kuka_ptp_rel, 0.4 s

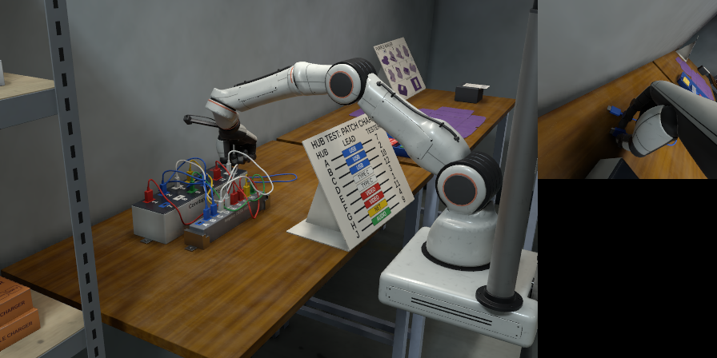R joints 4 52 59 -58 70 65, 820 -161 904, -1 2 -100, 33 -94 -3, 4, tips 21 41 177, 30 71 175, 8 62 105, -14 57 94, -30 55 85. Torso joints 506. Base. Camera -199 1270 1560, 49 -80 -36, -85 -52 1

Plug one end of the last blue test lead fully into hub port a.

PTP_REL {A1 1.18, A2 1.15, A3 -2.71, A4 4.75, A5 1.47, A6 -4.93}
GRIP(0.7)
SET_index({index_x -0.8, index_y -3.3, index_z -0.7})
